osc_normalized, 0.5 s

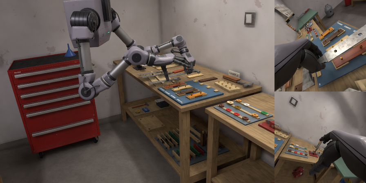R 493 -250 276, 53 18 -83, 82 13 56, 96, tips 15 -12 123, 26 105 124, 5 106 125, -16 106 122, -40 102 103. L 572 281 108, 0 0 -100, -50 86 0, 18, tips 15 -30 124, 22 -63 125, 5 -63 125, -12 -42 56, -28 -40 51. Base. Camera 485 -1336 606, -17 92 -36, 99 15 -8

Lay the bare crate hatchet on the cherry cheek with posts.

[0.000, 0.000, 0.000, 0.000, 0.000, 0.000, -1.00, 0.000, 0.000, 0.000, 0.000, 0.000, 0.000, 0.000, 0.000, 0.000, 0.000, 0.000, 0.000, 0.000, 0.000, 0.000, -0.017, 0.007, -0.307, -0.008, -0.009, -0.042, 0.92, 0.000, 0.000, 0.000, 0.000, 0.000, 0.000, 0.000, 0.000, 0.000, 0.000, 0.000, 0.000, 0.000, 0.000, 0.000, 0.000, 0.000, 0.000]
